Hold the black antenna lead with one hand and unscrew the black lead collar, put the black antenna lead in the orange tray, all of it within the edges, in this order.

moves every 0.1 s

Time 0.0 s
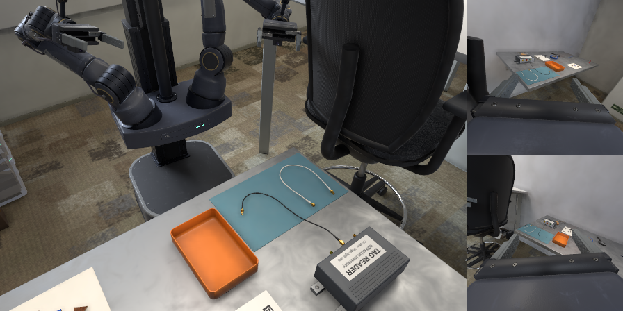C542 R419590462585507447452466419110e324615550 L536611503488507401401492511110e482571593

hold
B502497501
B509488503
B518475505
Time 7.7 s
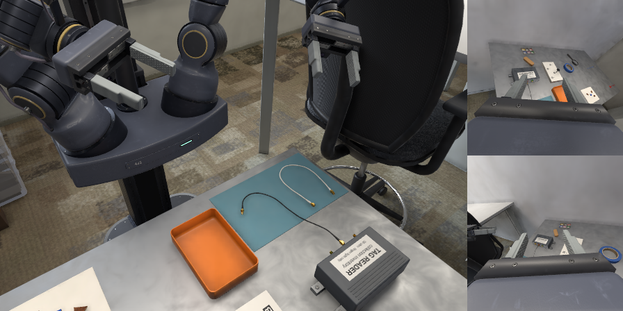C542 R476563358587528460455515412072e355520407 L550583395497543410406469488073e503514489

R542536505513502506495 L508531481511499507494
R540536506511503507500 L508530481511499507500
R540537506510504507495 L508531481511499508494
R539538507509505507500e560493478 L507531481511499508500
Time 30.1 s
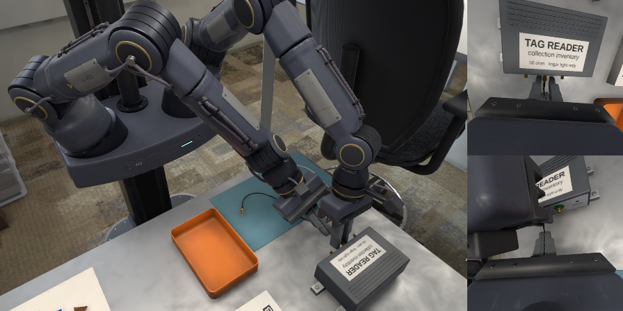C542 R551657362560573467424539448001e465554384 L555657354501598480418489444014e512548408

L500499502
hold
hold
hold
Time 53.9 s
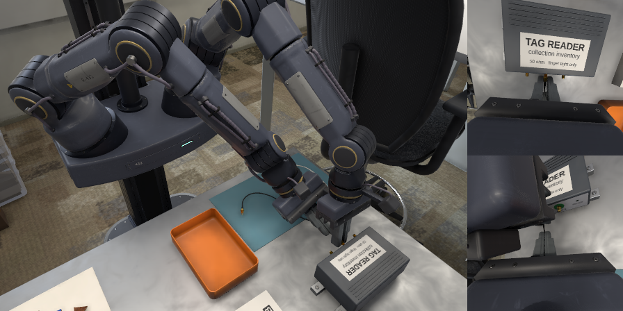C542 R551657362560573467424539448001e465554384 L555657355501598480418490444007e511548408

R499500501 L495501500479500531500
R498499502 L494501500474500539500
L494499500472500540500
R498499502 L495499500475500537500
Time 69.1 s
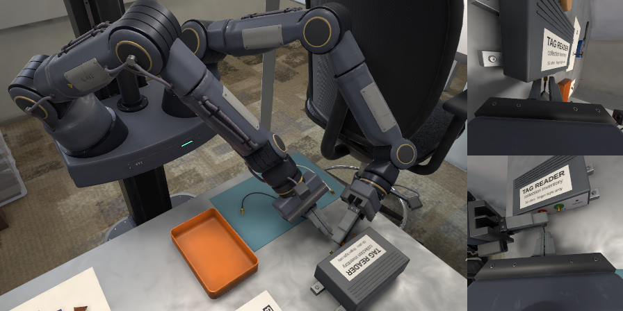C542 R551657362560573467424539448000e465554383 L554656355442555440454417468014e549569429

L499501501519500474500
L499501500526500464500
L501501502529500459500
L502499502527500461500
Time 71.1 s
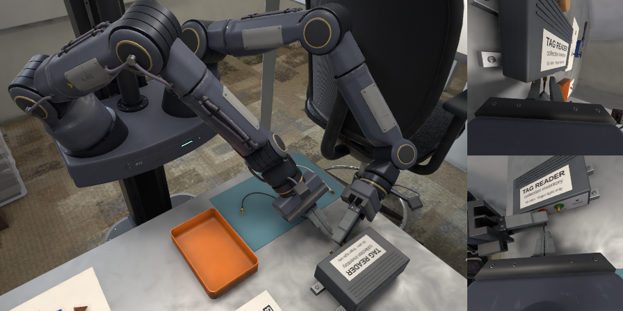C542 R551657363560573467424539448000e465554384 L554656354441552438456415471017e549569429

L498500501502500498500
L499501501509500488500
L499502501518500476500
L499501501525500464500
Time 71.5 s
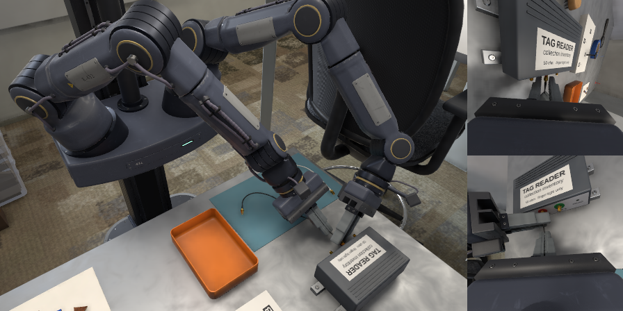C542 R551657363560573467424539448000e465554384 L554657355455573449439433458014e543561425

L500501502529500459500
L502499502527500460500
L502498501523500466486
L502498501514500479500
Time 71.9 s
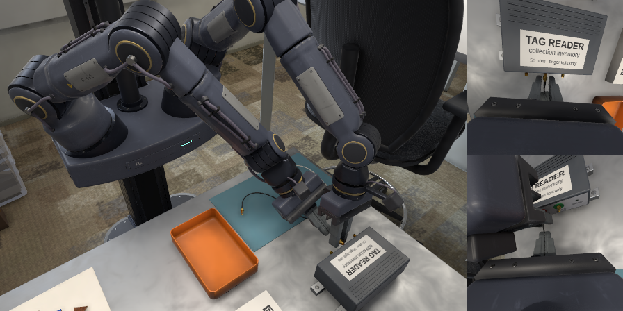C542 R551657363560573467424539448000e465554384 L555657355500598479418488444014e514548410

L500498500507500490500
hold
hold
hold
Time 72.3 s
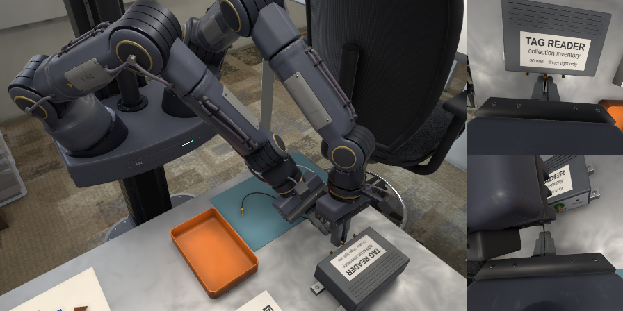C542 R551657363560573467424539448000e465554384 L555657355504598482418493444008e508548406

L499500500499500502500
L498500500492500512500
L496501500484500524500
L495501499476500535500
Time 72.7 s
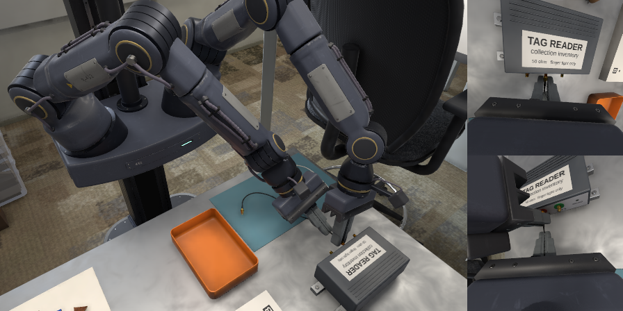C542 R551657363560573467424539448000e465554384 L555657355482593467422466447007e519548412

L495500499472500540500
L496499499473500539500
L497498499477500534510
L497498499486499520507
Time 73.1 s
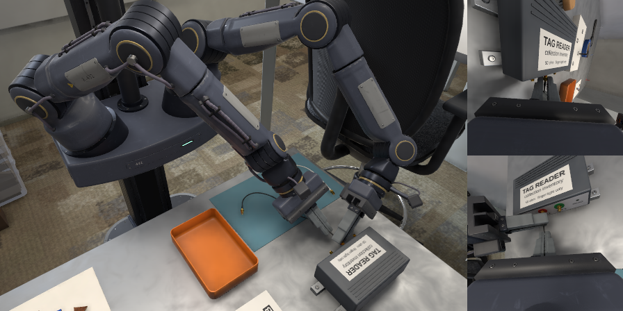C542 R551657363560573467424539448000e465554384 L554656355442555440454417469007e547565428

L498499499494499509500
hold
L498500501501500499500
L499500501507500489500
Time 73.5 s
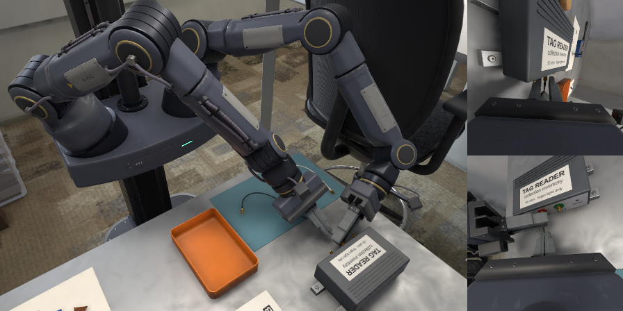C542 R551657363560573467424539448000e465554384 L554656355441553439455416469014e549569429

L499501501516500477500
L499501501524500466500
L500502502528500460500e431455457
L502500502527500460500
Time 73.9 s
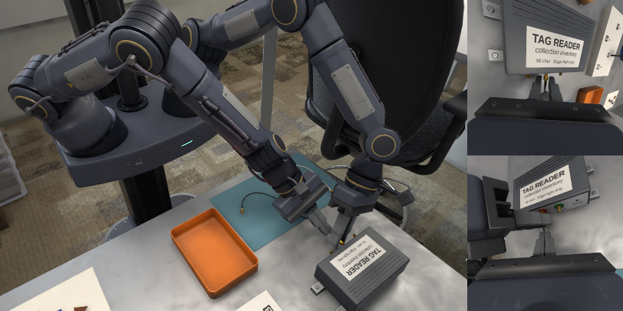C542 R551657363560573467424539448000e465554384 L554657355477590464424460449014e531552419

L502498501525500464486
L503498502516500476500
L501498501508500488500
hold
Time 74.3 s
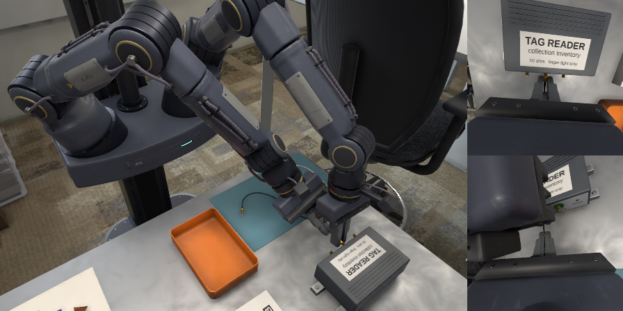C542 R551657363560573467424539448000e465554384 L555657355504598482418493444008e509548407

hold
L498500500494500509500
L497500500485500521500
R499500502 L495500500477500534500
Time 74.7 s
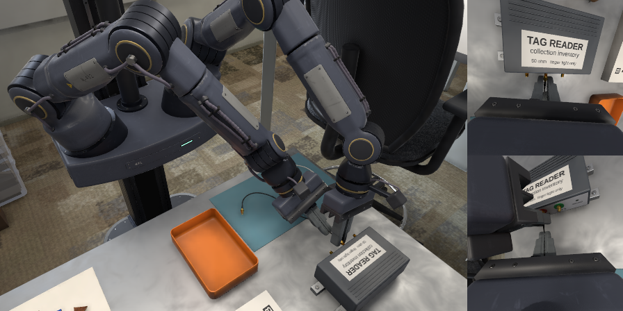C542 R551657363560573467424539448000e465554384 L555657355485594469421470447007e518548412

L495499500473500540500
R498499502 L495498500473500540500
L495498501476500534500
R497499501 L496498501483499524500
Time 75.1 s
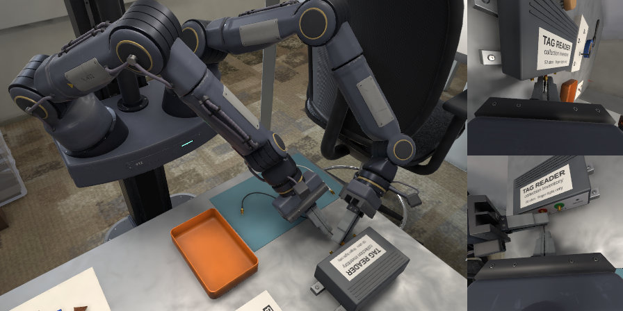C542 R551657363560573467424539448000e465554384 L554656355443557440452419468007e546564428

hold
L497499502499500503500
hold
hold
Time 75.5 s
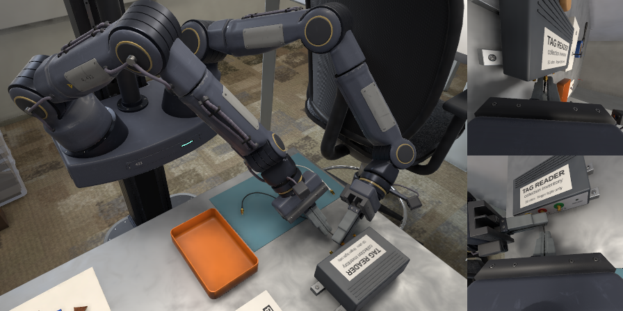C542 R551657363560572467424539448000e465554383 L554656355441552438456415470007e549568430

hold
L499499501500500500500
hold
hold
hold
L499499500
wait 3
L499499500500500500510
L499499500500500500507
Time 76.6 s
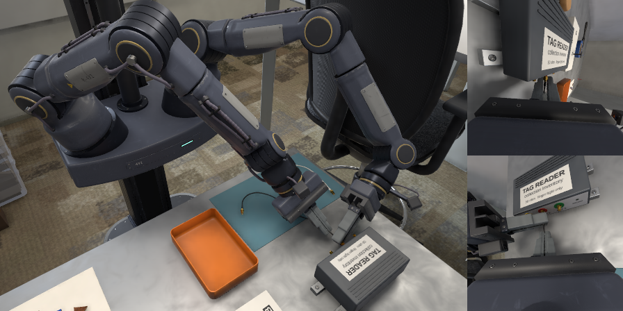C542 R551657363560572466424539448000e465554384 L554656355441552439457415470007e549569430

hold
hold
L498499501
R498499501 L498500501506500492500
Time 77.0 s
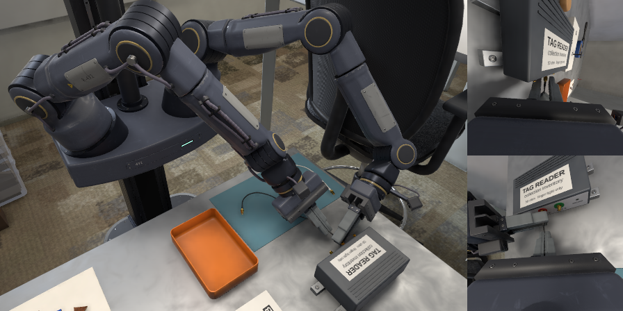C542 R551657363560572466424539448000e465554384 L554656355441552438457415470014e549569430

R499499500 L499501501514501480500
R499499499 L498501500522501468500
L500502502528500461500
L501499502528500459500
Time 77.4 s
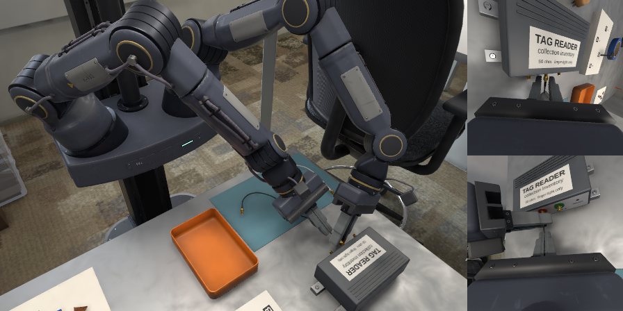C542 R551657363560573467424539448000e465554384 L554657355468585458429449451014e533552420

L503498502525500464500
L502498501518500473486
L501498500
L501499502503500496500
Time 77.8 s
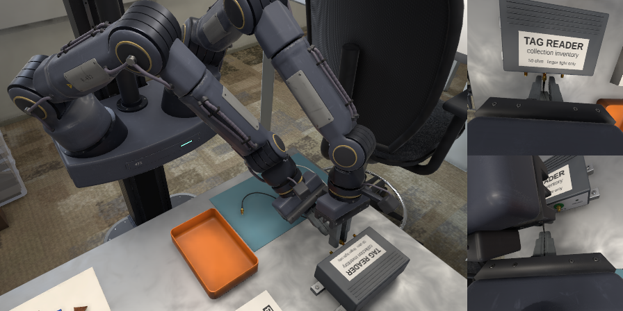C542 R551657363560573467424539448000e465554384 L554657355503598481418492444014e509547407

L501500502501500499500
hold
L498499500
hold
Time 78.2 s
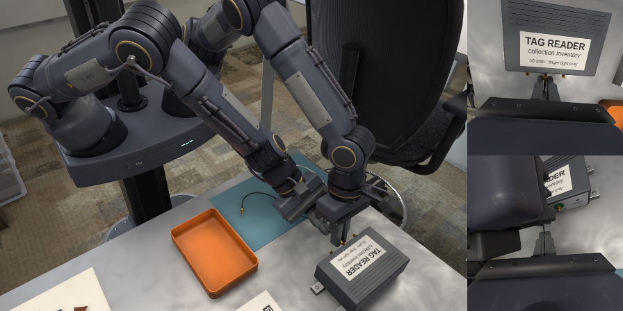C542 R551657363560573467424539448000e465554384 L555657355504598482417493444008e509548407

hold
L498500500495500507500
L497500500487500519500
L496500499479500531500e567513535
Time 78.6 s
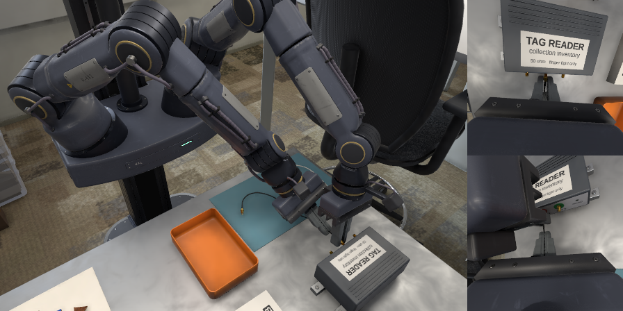C542 R551657363560573467424539448000e465554384 L555657355492596474419479445007e517547411

L495500499473500540500e576532541
L496499499472500541500e569547538
L496498499474499537500
L497498499482499525510
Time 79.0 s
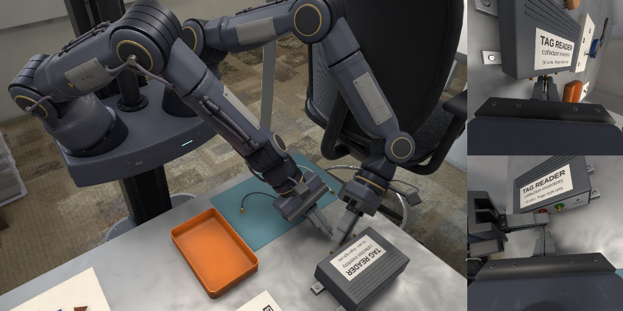C542 R551657363560573467424539448000e465554384 L554656355450568446443427462007e545563427

L498499500491499512507
L498499500
R498499500
L499500500506500493500
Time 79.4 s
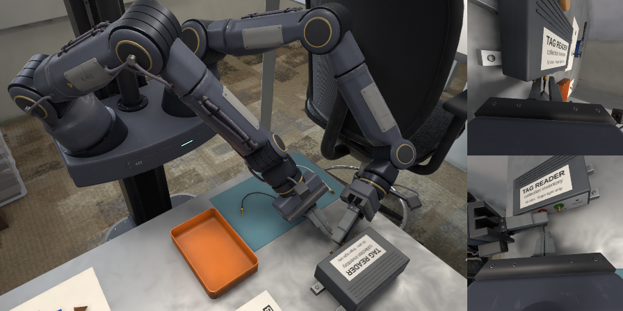C542 R551657363560573467424539448000e465554384 L554656355441552438456415471014e549569429

L499502501514500481500
L499501501522501470500
L499501502527501462500
L501500502529500459500
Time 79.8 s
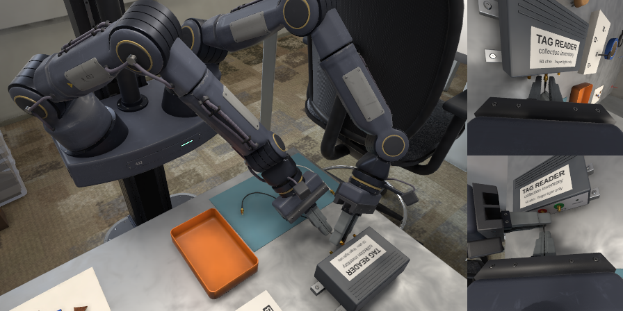C542 R551657363560573467424539448000e465554384 L554657355460578453434439455014e534553420

L502499502526500462500
L503498501519500472486
L501498500510500485500
hold
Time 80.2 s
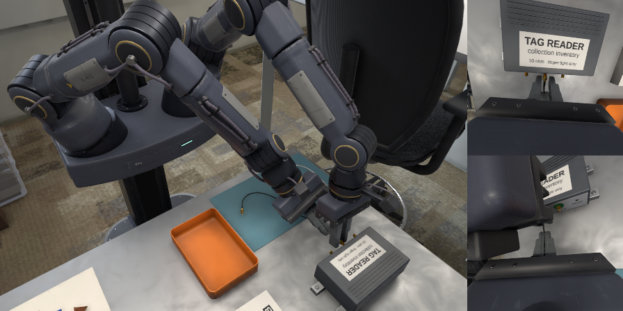C542 R551657363560573467424539448000e465554384 L555657355503598481417492444014e509548407

L500500502
L498500501500500500500
hold
L498500501496500505500
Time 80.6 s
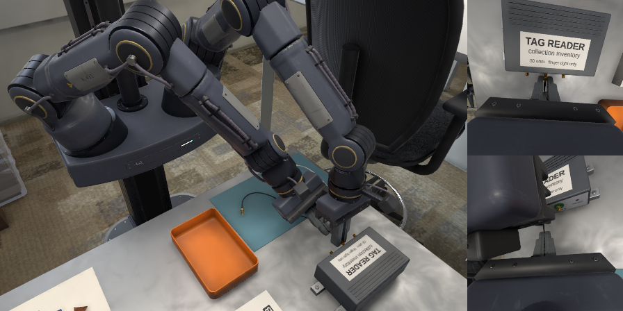C542 R551657363560573467424539448000e465554384 L555657355504598482418493444008e508548407

L497501500488500517500
L495501500480500530500
L495501499474500539500
L495499499472500541500
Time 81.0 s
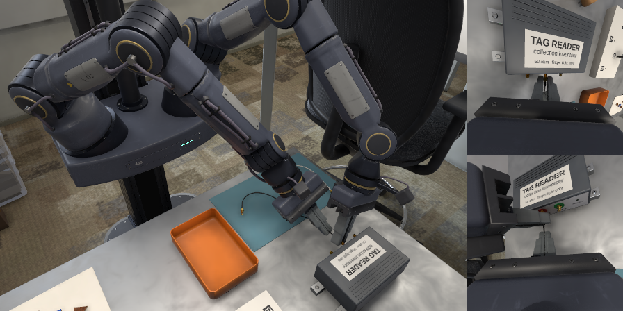C542 R551657363560573467424539448000e465554384 L554656355469585458428450451007e532552420

L496499499475500537500
L497498499481500527510
L497499500490500514507
hold
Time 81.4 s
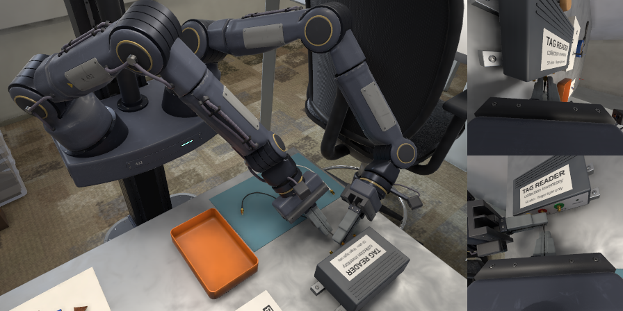C542 R551657363560573467424539448000e465554383 L554656355441552439456415471007e549569430

hold
L498499500500500500500
L500499500
L500500500503500495500
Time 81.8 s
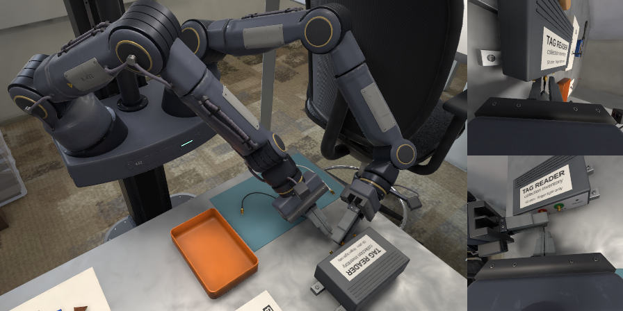C542 R551657363560573467424539448000e465554384 L554656355440552439456415471014e549569430

L499501501512500484500
L498500501520500472500
L499501501526500462500
L501501502528500459500
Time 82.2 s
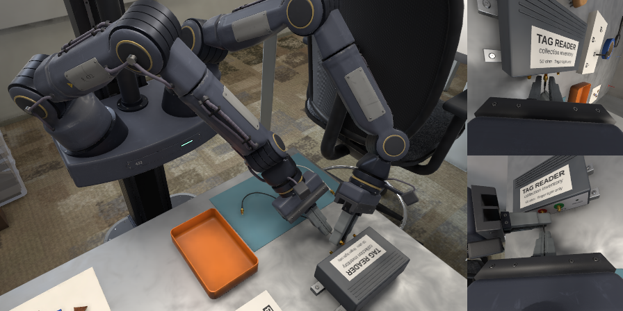C542 R551657363560573467424539448000e465554384 L554657355464582456431445453014e535554421

L502499501526500462500
L502498501521500469486
L502498501512500482500
hold
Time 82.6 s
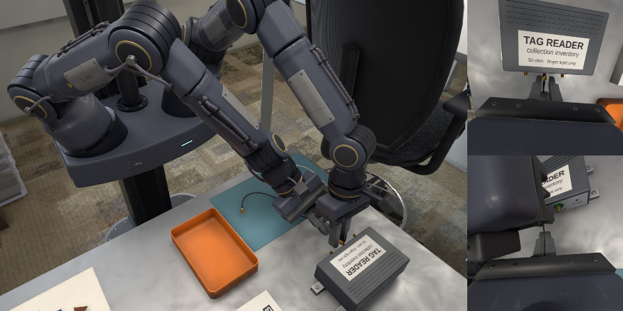C542 R551657363560573467424539448000e465554384 L555657356503598481417492444008e510547407

L499499500
L498499500498500503500
L497500500490500515500
R499499501 L496500500481500528500e559509531
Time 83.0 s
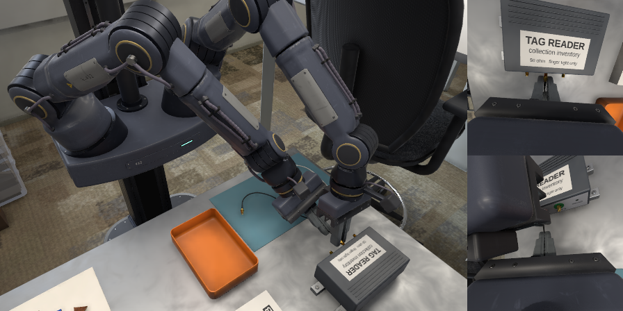C542 R551657363560573467424539448000e465554384 L555657356496597476418483445008e515547410

R499500502 L495500500474500538500e572525539
R498499502 L495499500472500541500e572543540
L495498500474499538500
R498499501 L496497500479499530500
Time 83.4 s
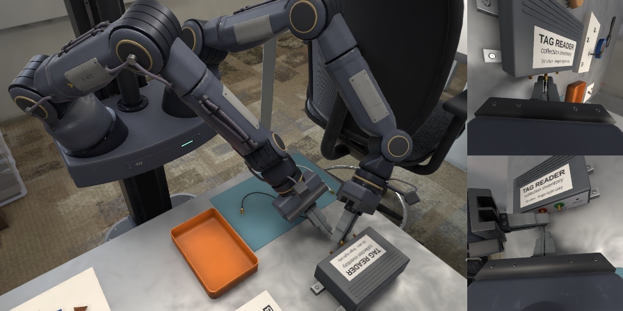C542 R551657363560573467424539448000e465554384 L554656355454572448440432459007e543561426

L498498500488500517500
L498499501495500506500
hold
hold
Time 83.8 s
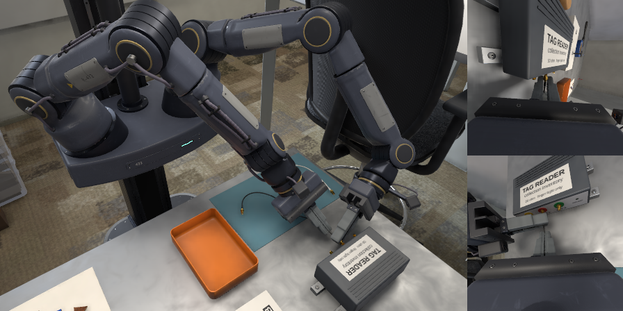C542 R551657363560573467424539448000e465554384 L553656355441552439456415470007e549568429

L499499500
hold
R497499502 L497499502
R495499505 L495499505
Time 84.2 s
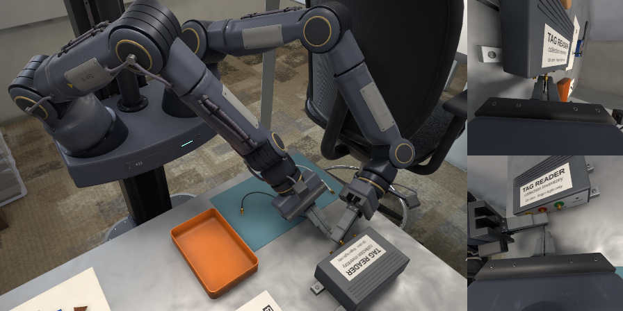C542 R550657364560573467424539448000e465554384 L553656356441552439456415470007e549568429

R494499507 L494499507
R494499507 L494499508500500500517
R495499505
L497499503
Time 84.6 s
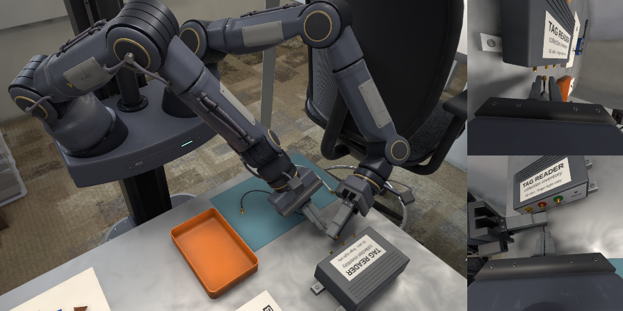C542 R549657366560573467424539448000e464553384 L552656358441552438456415470022e549566431

hold
hold
R496499504 L501496503
R493498509 L505493507
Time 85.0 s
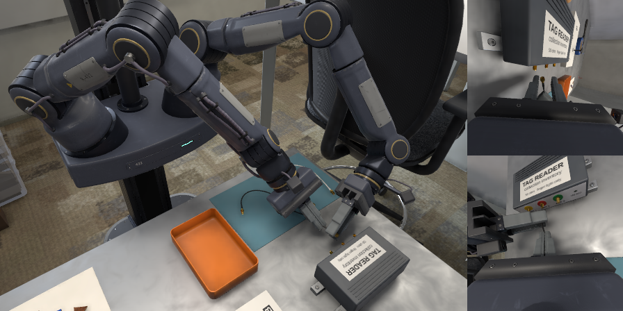C542 R548657366560573467424539448000e464553383 L552656358441552439456415470024e549566431

R493494509499499501500 L509488512500500499500
R495490505498499501500 L512484515500500497503
R494482502497498503500 L510482515500501492500
R492475501496497505500 L507485511500502486504
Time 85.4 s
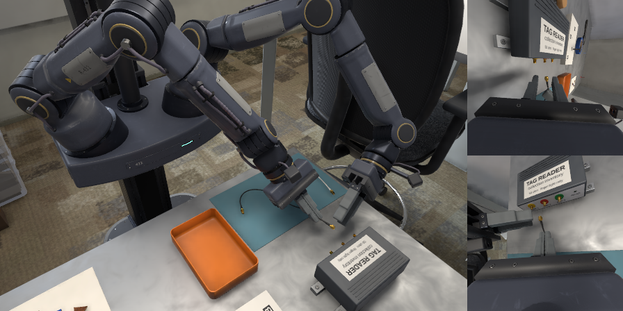C542 R546652369558574466424535445000e463549386 L557649364444556439450419471028e549560435

R490468503494496506500 L503487508500502482500
R486467503494496506500 L502488507501502481500
R483467504494495507500 L503486508501502480500
R481467504494495507500 L503486508500502480504
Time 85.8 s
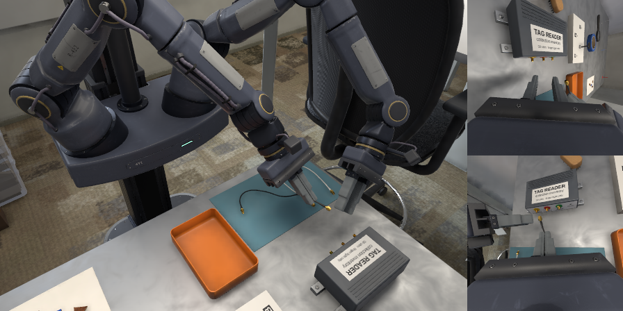C542 R541640370555575463425525439000e456538391 L558645367458568440431433472028e542547438

R478467506494496506500 L503486508500502480500
R475467507494496506500 L502486508500502480500
R473467508494495506500 L502485508501502481500
R471467507494495507500 L503485507501502481504
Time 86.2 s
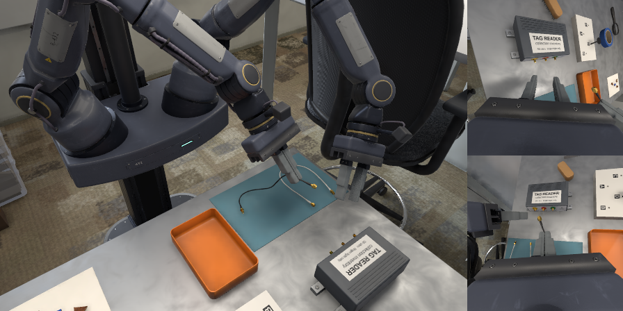C542 R531625373550577460428511432000e445528392 L560639371479578441413458474037e535536442

R470464507494496507500 L503485507500502480500
R471463508494496507500 L502486508500502481500
R472461508495497505500 L503485508500502481500
R474461507 L503485507501502480504
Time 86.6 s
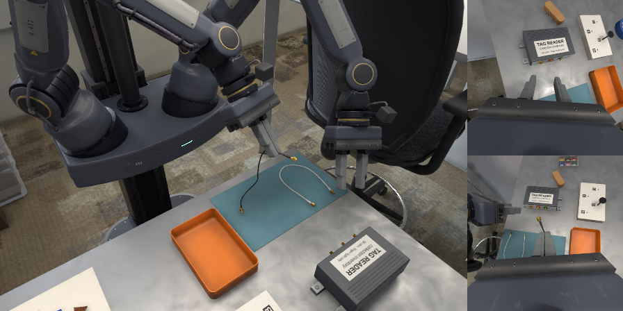C542 R519610376546578457431500428000e431519392 L562633374500581441404483477041e529528448

R477461505 L502487506501502483500
R479460505 L501489505500501486500
R482460504 L501493504500500492500
R486460504 L500497502500500497500
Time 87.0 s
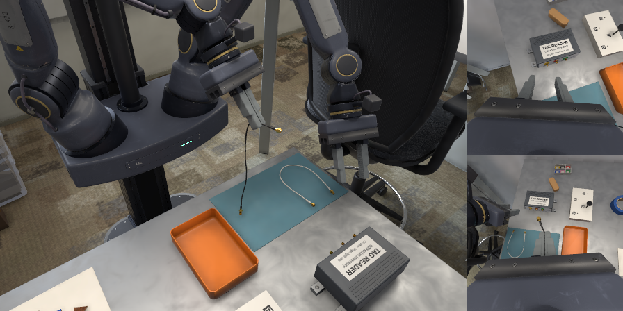C542 R511593379546578457431500428000e416514392 L563630375513580441402500479040e525524452

R489461502 L499499500
R491465499
R492475495
R494488491
